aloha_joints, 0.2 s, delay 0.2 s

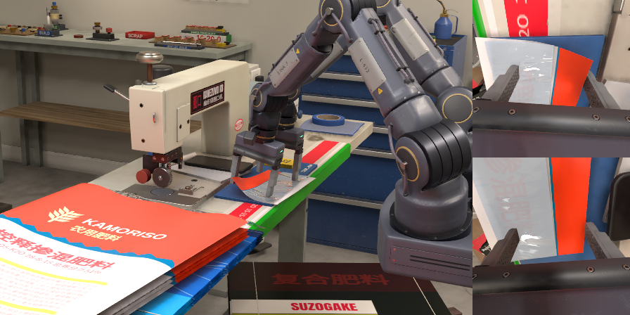R joints -1 42 9 99 -38 45 -50, 496 -158 25, 6 0 -100, 99 -9 6, 91. L joints -41 54 -21 91 -8 37 118, 506 -6 31, 17 -1 -98, 98 -7 17, 87. Torso joints 429. Base. Camera -116 1579 586, 37 -89 -28, -92 -39 2
[-0.716, 0.942, -0.371, 1.591, -0.132, 0.645, 2.060, 0.79, -0.010, 0.732, 0.153, 1.723, -0.671, 0.792, -0.866, 0.83, 0.429, 0.000, 0.000, 0.000]

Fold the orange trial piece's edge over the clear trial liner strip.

[-0.759, 0.928, -0.404, 1.651, -0.153, 0.555, 2.088, 0.75, -0.006, 0.743, 0.153, 1.709, -0.671, 0.793, -0.873, 0.88, 0.428, 0.000, 0.000, 0.000]
